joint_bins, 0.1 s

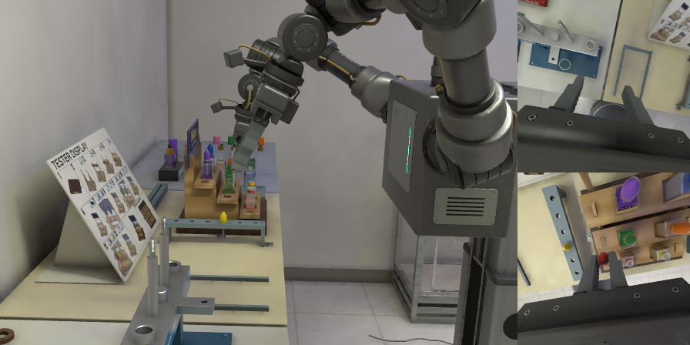R joints 125 38 -115 121 -72 10 -11, 502 -266 185, 22 0 -98, 1 -100 0, 16. L joints 156 42 -123 130 -69 20 -7, 457 290 332, 42 0 -91, 0 -100 0, 62. Torso joints 713. Base. Camera 416 1228 529, 2 -97 -24, -100 -2 2

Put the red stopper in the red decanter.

136 134 120 136 131 128 128 0 128 128 128 128 128 128 127 143 128 128 128 128
